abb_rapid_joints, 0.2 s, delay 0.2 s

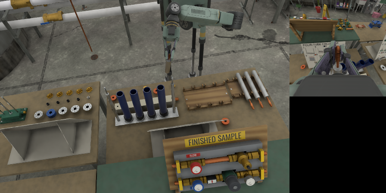R joints -39 110 54 120 -66 -88 -77, 721 -208 1199, 86 -24 -45, -20 -97 12, 12. Torso joints 619. Base. Camera 1564 -307 2007, -61 -5 -79, 10 99 -13
MoveAbsJ [-39.2,109.8,54.0,120.1,-65.6,-87.8,-76.6], vmax, fine, tool0;
g_MoveTo 11.9;
Set_torso [618.6];
Set_base [0.0,0.0,0.0];

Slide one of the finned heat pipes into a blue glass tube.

MoveAbsJ [-23.7,109.8,54.6,111.7,-57.4,-89.4,-75.6], vmax, fine, tool0;
g_MoveTo 0.0;
Set_base [0.0,-0.1,0.0];
